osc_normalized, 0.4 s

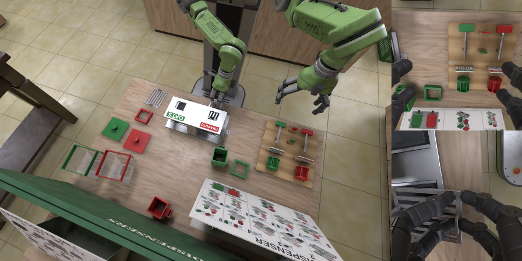R 384 87 848, 18 -9 -98, -98 10 -18, 6, tips 18 -10 147, 18 12 148, -18 8 145, -18 -7 145. L 443 367 1050, 0 0 -100, 0 100 0, 102, tips 18 59 147, 18 -59 147, -18 -60 146, -18 59 146. Base. Camera 862 182 1575, -37 -17 -91, -34 94 -4

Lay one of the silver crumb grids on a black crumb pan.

[0.035, 0.008, -0.030, -0.027, -0.006, 0.113, 0.90, 0.000, 0.000, 0.000, 0.000, 0.000, 0.000, 0.000, 0.000, 0.000, 0.000, 0.000, 0.000, 0.000, 0.000, 0.000, 0.000, 0.000, 0.000, -0.62, 0.000, 0.000, 0.000, 0.000, 0.000, 0.000, 0.000, 0.000, 0.000, 0.000, 0.000, 0.000, 0.000, 0.000, 0.000]
